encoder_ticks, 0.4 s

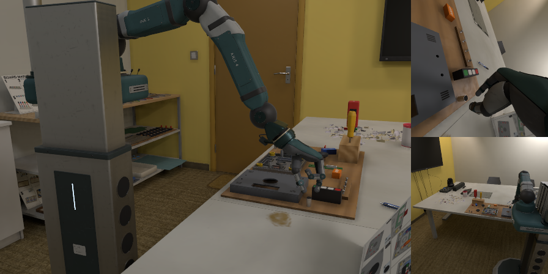R joints 93 68 86 -19 -30, 26 -652 66, -31 -17 -93, 36 -93 5, 9, tips 15 29 125, 15 64 126, 7 43 74. Torso joints 737. Base. Camera -902 -705 416, 91 35 -22, 36 -93 -1
3102,2821,3030,1837,1704,9,15,29,125,15,64,126,7,43,74,737,0,0,2048

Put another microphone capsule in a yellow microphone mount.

3100,2831,3026,1829,1699,11,15,27,125,15,66,126,7,43,74,737,0,0,2048
